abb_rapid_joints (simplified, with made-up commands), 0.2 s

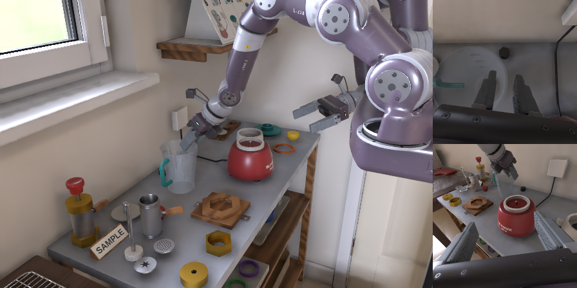R joints 47 18 78 107 -83 -75 152, 307 -140 171, 70 65 -29, 70 -71 8, 94. L joints -16 49 16 92 37 -18 146, 597 72 125, 62 1 -79, -16 -98 -13, 30. Torso joints 737. Base. Camera 63 918 575, 42 -81 -41, -89 -46 -2
T_ROB_R: MoveAbsJ [47.0,18.4,77.7,106.8,-83.1,-74.5,151.6], v10, fine, tool0;
T_ROB_R: g_MoveTo 94.0;
T_ROB_L: MoveAbsJ [-16.4,49.3,16.1,92.1,36.6,-17.6,145.9], v10, fine, tool0;
T_ROB_L: g_MoveTo 30.1;
Set_torso [737.3];
Set_base [0.0,0.0,0.0];

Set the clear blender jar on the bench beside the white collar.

T_ROB_L: MoveAbsJ [-16.5,49.4,16.1,92.1,36.6,-17.7,146.0], v10, fine, tool0;
T_ROB_L: g_MoveTo 0.1;
